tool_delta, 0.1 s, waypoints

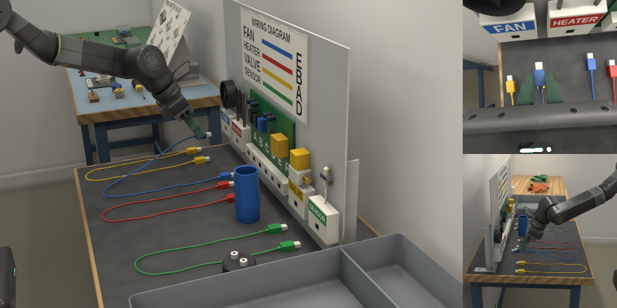R -107 524 1386, 49 86 15, 30 0 -95, 17. Base. Camera 1470, -2 39 92, 100 5 0

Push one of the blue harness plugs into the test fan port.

R508468507500499500483 B500500500
